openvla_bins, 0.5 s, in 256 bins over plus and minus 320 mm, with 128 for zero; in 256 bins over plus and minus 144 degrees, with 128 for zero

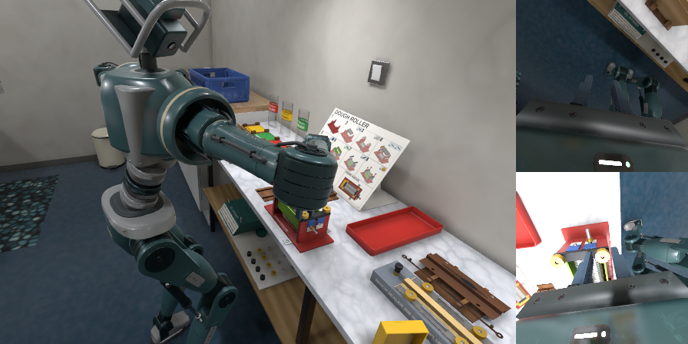R 136 119 801, -6 88 47, -87 19 -46, 33. L -332 -211 1245, -4 88 48, 73 35 -59, 34. Base. Camera 597, 4 -88 -48

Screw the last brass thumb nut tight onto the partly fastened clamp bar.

128 128 128 131 83 104 77 128 128 128 128 128 128 79 128 128 128
